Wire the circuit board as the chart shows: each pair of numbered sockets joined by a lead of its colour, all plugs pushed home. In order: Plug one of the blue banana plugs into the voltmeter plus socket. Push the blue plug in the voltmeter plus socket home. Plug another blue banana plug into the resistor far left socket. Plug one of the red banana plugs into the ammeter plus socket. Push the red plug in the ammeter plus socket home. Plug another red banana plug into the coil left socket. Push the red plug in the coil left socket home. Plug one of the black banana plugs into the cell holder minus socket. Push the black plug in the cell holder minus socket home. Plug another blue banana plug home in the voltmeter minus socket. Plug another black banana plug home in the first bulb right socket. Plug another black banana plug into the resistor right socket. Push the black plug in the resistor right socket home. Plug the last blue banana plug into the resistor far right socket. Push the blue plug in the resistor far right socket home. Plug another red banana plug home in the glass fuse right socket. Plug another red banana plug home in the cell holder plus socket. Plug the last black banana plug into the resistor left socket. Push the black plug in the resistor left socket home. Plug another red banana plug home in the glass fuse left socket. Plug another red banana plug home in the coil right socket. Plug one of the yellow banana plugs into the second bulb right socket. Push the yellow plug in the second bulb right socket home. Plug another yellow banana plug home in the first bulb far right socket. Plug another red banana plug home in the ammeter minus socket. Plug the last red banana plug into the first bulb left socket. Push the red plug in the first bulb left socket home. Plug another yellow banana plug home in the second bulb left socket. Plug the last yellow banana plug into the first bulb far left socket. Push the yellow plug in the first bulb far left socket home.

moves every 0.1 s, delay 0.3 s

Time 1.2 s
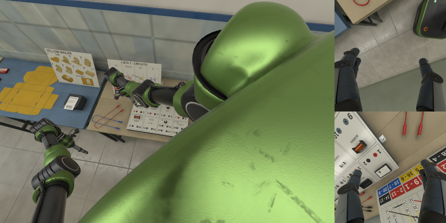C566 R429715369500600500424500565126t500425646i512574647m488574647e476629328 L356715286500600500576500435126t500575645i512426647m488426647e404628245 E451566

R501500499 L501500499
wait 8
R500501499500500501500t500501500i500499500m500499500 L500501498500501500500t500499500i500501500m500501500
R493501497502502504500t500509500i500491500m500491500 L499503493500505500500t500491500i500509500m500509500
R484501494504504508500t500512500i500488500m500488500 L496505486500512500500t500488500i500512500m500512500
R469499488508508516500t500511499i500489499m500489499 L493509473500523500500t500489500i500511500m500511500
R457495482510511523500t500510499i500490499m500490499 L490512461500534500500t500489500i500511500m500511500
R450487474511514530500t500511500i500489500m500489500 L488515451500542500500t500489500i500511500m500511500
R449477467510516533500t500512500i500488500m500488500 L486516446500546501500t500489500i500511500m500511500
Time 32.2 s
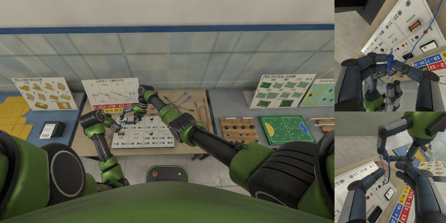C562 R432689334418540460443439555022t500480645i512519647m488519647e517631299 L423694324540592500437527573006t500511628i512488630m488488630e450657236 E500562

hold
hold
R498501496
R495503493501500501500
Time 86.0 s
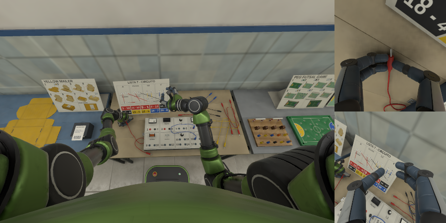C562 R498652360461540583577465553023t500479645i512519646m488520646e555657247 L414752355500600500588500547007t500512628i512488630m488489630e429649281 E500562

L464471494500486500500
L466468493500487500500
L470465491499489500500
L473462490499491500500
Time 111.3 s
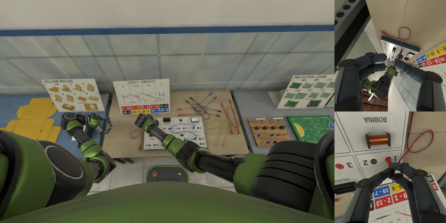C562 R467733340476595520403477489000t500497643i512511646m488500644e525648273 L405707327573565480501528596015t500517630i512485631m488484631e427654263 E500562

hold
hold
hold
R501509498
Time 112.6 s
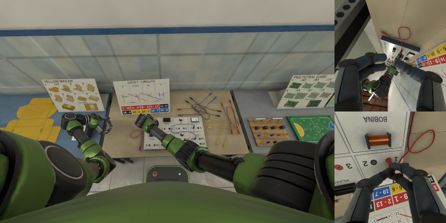C562 R467734340476595520403477489000t500497643i512511646m488500644e524648274 L405707327573565480501528596015t500517630i512485631m488484631e427654263 E500562

R500498499t500493501i500505501m500506501
Rt500499500i500501500m500501500
R501497499t500502500
R500493499i500499500
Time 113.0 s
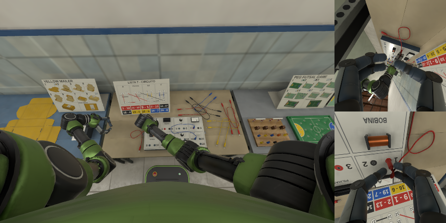C562 R467733339476595520403478489018t500482645i512517646m488517647e525648273 L405707327573565480501528596015t500517630i512485631m488484631e427654263 E500562

R500487499
R499482499
R499481499
R499483500
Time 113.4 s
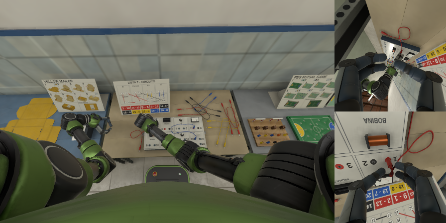C562 R467732339476595520403478489020t500481645i512518646m488518647e525648273 L405707327573565480501528596015t500517630i512485631m488484631e427654263 E500562

R500488500
hold
hold
R501500499
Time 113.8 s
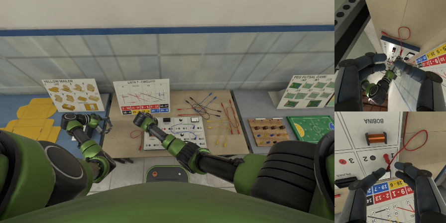C562 R466726339476595520403478489020t500481645i512518646m488518647e526649272 L405707327573565480501528596015t500517630i512485631m488484631e427654263 E500562

hold
hold
R503496500500501501500 L508506497502502504500
R506490502499502503500 L518513494504503509500
R513484507497505506500 L534525489507506516500
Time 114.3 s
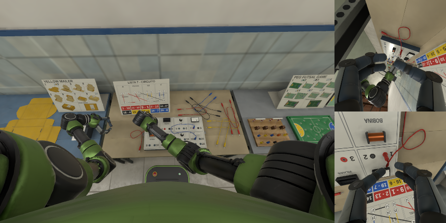C562 R466724339476595520403478489020t500481645i512518646m488518647e526649271 L405707327573565480501528596015t500517630i512485631m488484631e427654263 E500562

R519481510495508509500 L547534484510508523500
R520484511495509510500 L559542481513510528500
R517489509495507508500 L564546479514511531500
R511495505 L564547478514511531500
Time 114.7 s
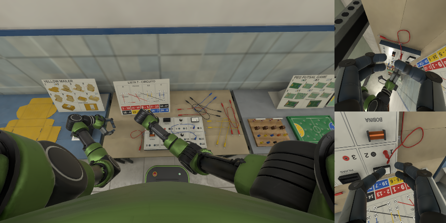C562 R469721341473594519404474493019t500481645i512518646m488518647e529650271 L412712325565574481502524597015t500517630i512485631m488485631e433656259 E500562

R505498503499502502500 L560545478514511530500
L554542479513510528500
L548538482512509525500
L540535485511507520500
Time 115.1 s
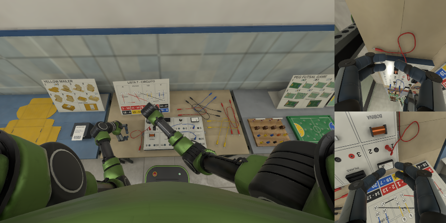C562 R473717344467593516406466501019t500481645i512518646m488518647e532651271 L430727319534593486508512599015t500517630i512485631m488485631e449657238 E500562

L532535489509506515500
L521535493506504509500
L512535496503502505500
L506531498
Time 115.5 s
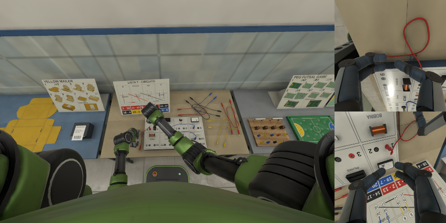C562 R473717344466593516406466502019t500481645i512518646m488518647e533651272 L445740314506600496516503599015t500517630i512485631m488485631e449653220 E500562

L502527499
L499519500501500500500
L495514500
L490510500
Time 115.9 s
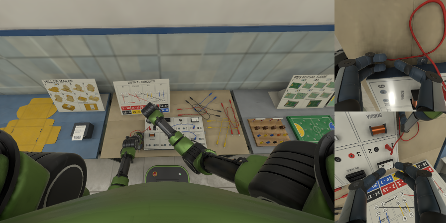C562 R473717344466593517406466502019t500481645i512518646m488518647e533651271 L449750313500600499519501598015t500517630i512485631m488485631e444653219 E500562

L483509501i500499500m500499500
R499501500 L478508503t500503502
L475508503
L475508503t500504503m500498502
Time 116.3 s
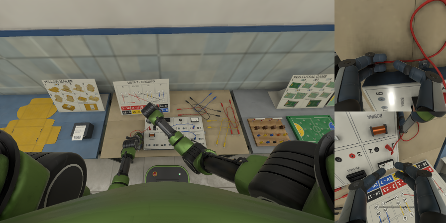C562 R473717344466593517406466502019t500481645i512518646m488518647e532651272 L447753314500600500519500598012t500515628i512485631m488486629e444654222 E500562

L476507503t500505504
L480503502m500498503
L485498501t500506505
L490487500t500506505
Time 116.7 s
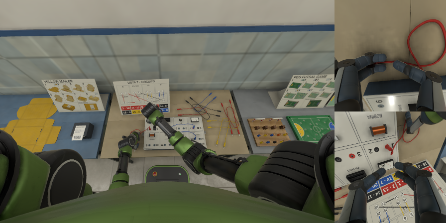C562 R473717344466593517406466502019t500481645i512518646m488518647e532651272 L440753315500600500519500598012t500514627i512484630m488486629e447654224 E500562

L495478500t500506505m500498502
L498472500m500499500
L500474499t500498499m500501499
L500481500t500497497
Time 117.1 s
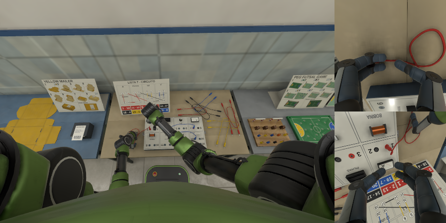C562 R473717344466593516406466502019t500481645i512518646m488518647e533651271 L436751316500600500519500598018t500518631i512484631m488484632e450655224 E500562

Lt500497497
L500496500
hold
hold
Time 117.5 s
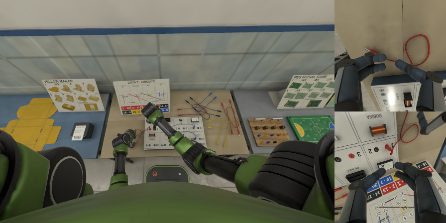C562 R473717344466593517406466502019t500481645i512518646m488518647e533651271 L436743316500600500519500598017t500518631i512484631m488484631e451654221 E500562

hold
L501499499500504503500
L501497499501510506500
L502494498502519512500
L502491498503526517500
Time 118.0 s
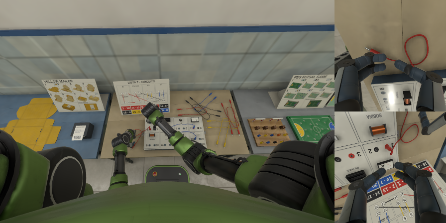C562 R473717344466593516406466502019t500481645i512518646m488518647e533651271 L436742316500600500519500598016t500517630i512484631m488484631e451654221 E500562

L503489497503533522500
L503487497503536524500
L503487496503539525500
L503486497503539525500
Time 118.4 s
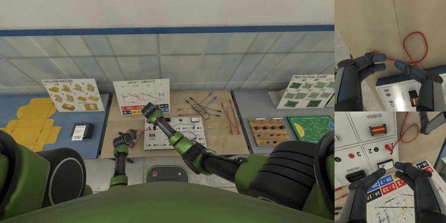C562 R473717344466593516406466502019t500481645i512518646m488518647e533651271 L436740315489599502535502594016t500517630i512484631m488484631e450653218 E500562

L502487496502539526500
L502487496502539526500
L502488495502539526500
L502488496502540526500
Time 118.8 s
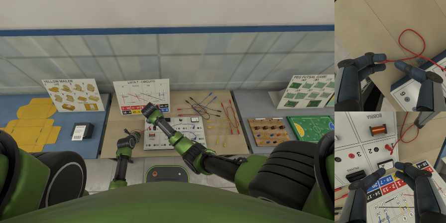C562 R473717344466593516406466502019t500481645i512518646m488518647e533651271 L436736315466593515568514572016t500517630i512484631m488484631e446651213 E500562

L501489495501539526500
L501488496501539526500
L501489495500539527500
L501490495500539527500
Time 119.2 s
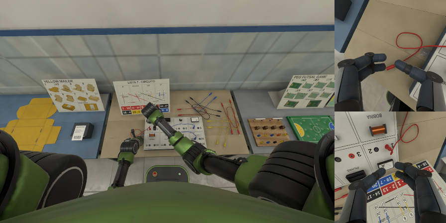C562 R473717344466593517406466502019t500481645i512518646m488518647e533651271 L436731314451579536586536537016t500517630i512484631m488484631e441649207 E500562

L500491496499539527500
L500492496499538527500
L499493496498538528500
L500495496497538528500
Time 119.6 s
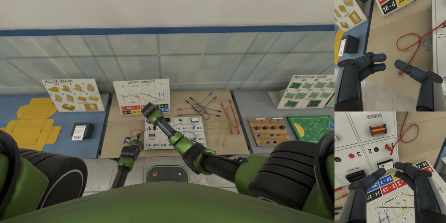C562 R473717344466593517406466502019t500481645i512518646m488518647e533651271 L436727313451564559579561500016t500517630i512484631m488484631e438646202 E500562

L499496496496538528500
L499497496494537528500
L499499496493537529500
L499501496492537529500
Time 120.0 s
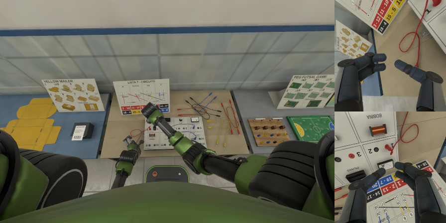C562 R473717344466593517406466502019t500481645i512518646m488518647e533651271 L436724313462552577550581470016t500517630i512484631m488484631e438644198 E500562

L499503497491537528500
L499505497490537527500
L499507498488537527500
L499509498487537526500
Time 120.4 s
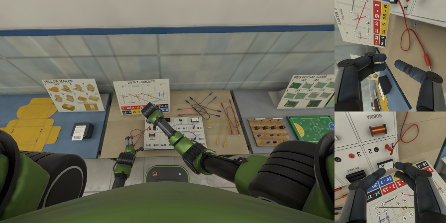C562 R473717344466593517406466502019t500481645i512518646m488518647e533651271 L436723312481548585505587452016t500517630i512484631m488484631e442642195 E500562

L499510498486537526500
L499512498485537525500
L499513498484537524500
L499513499484537523500
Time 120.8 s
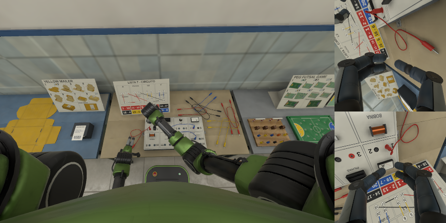C562 R473717344466593517406466502019t500481645i512518646m488518647e533651271 L436724311501556583458575449016t500517630i512484631m488484631e448643196 E500562

L499514499483538523500
L500515499482538522500
L500516500482538522500
L500516500482538521500
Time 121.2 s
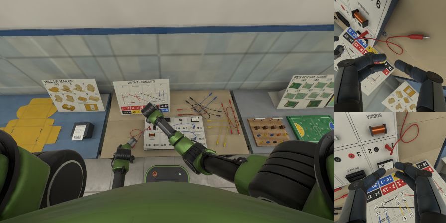C562 R473717344466593517406466502019t500481645i512518646m488518647e533651271 L437729310516572568422551464016t500517630i512484631m488484631e449645200 E500562

L501517500481538521500
L501517500481538521500
L501517500480538520500
L501516500481536520500
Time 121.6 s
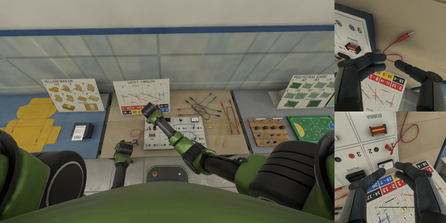C562 R473717344466593517406466502019t500481645i512518646m488518647e533651271 L437734310520588543403525495016t500517630i512484631m488484631e447649207 E500562

L502514500483532517500
L502511500486526514500
L501508500490517509500
hold
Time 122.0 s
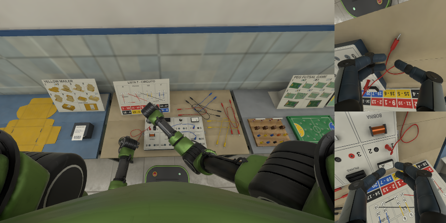C562 R473717344466593517406466502019t500481645i512518646m488518647e533651271 L437739309511598515406506533016t500517630i512484631m488484631e443652215 E500562

L501502500498504502500
hold
hold
L500501499
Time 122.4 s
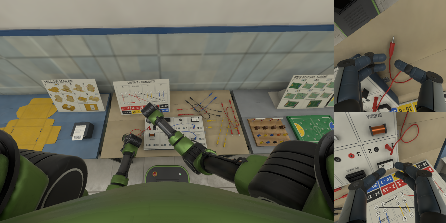C562 R473717344466593517406466502019t500481645i512518646m488518647e533651271 L437742309501600500416500554016t500517630i512484631m488484631e442654220 E500562

hold
hold
L499505498
L497510496500501500500
L495517493
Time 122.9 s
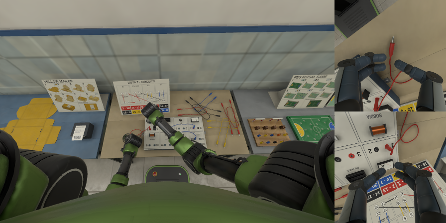C562 R473717344466593517406466502019t500481645i512518646m488518647e533651271 L437742309500600500417500555016t500517630i512484631m488484631e441654220 E500562

L494523492500502500500
L495525493
L497524495t500496500i500504500m500505500
L498520497500501500500t500495500i500505500
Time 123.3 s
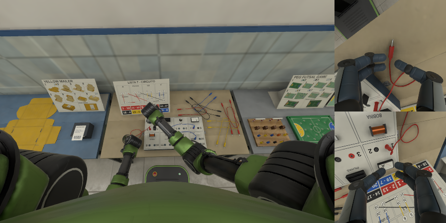C562 R473717344466593517406466502019t500481645i512518646m488518647e533651271 L436746308500600500417500556016t500517630i512484631m488484631e442654220 E500562

L500516498t500495500i500505500m500506500
L500511499t500495500i500505500m500506499
Lt500499500i500501499m500502499
L501507498t500497499i500503498m500503498
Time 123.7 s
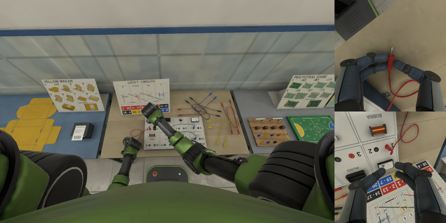C562 R473717344466593517406466502019t500481645i512518646m488518647e533651271 L434752306500600500418500557010t500514630i512487631m488488631e443654222 E500562

L501504498t500495497i500504497m500505497
L501496498
L500485498
L500473499
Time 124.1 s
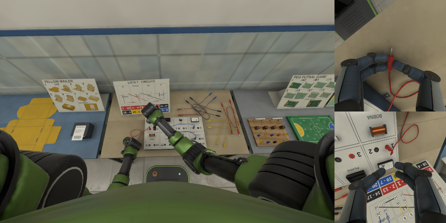C562 R473717344466593517406466502019t500481645i512518646m488518647e533651272 L434753307500600501418500557007t500512628i512488630m488489630e443654222 E500562

L500466499
L501470499
L501478499
L501488499
